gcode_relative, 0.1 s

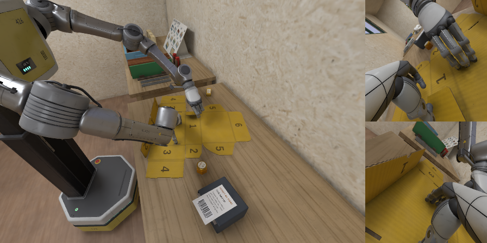R 646 -55 14, 11 5 -99, 2 100 5, 104, tips 9 -11 132, 25 108 136, 7 113 135, -11 113 131. L 765 46 36, 27 -11 -96, -23 96 -17, 23, tips 15 -23 123, 17 -77 124, 6 -47 80, -11 -43 72. Base. Camera 718 -643 614, -4 74 -67, 100 0 -6

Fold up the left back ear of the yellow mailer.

T1 G91 G1 X0.0 Y0.0 Z0.0 A0.0 B0.0 C0.0 S90.7
T2 G91 G1 X-0.2 Y-2.3 Z-4.7 A0.0 B0.0 C0.0 S21.5
